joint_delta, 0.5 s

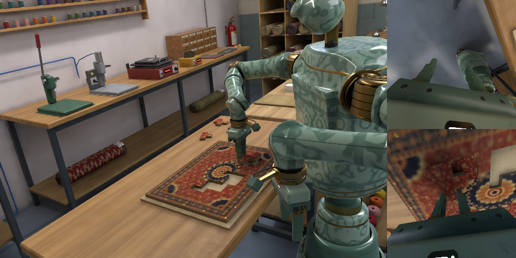R joints 87 53 -104 134 99 -94 -29, 324 -201 915, 0 0 -100, 64 77 -1, 26. L joints 103 89 -99 129 -125 107 5, 331 391 1014, -1 0 -100, 0 -100 0, 69. Torso joints 353. Base. Camera 543 1003 1511, -3 -93 -36, -99 8 -12

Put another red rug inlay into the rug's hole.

R491500499495489505492475 B500500500
